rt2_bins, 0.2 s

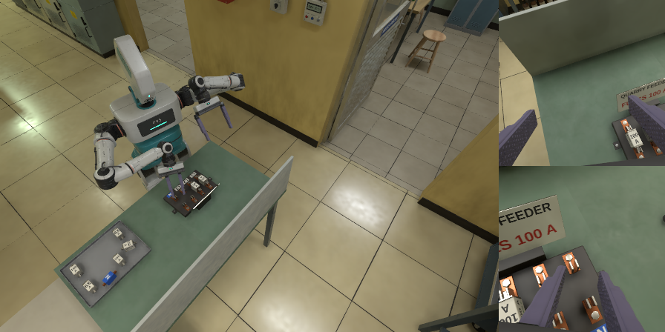R 449 -103 116, 52 -20 -83, -35 -94 1, 46. L 433 201 372, 61 0 -79, 0 -100 0, 128. Base. Camera 1267 -316 1358, -46 40 -79, 64 77 2

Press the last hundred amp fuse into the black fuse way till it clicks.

0 131 106 128 128 128 100 164 128 128 128 128 128 128 0 128 128 128
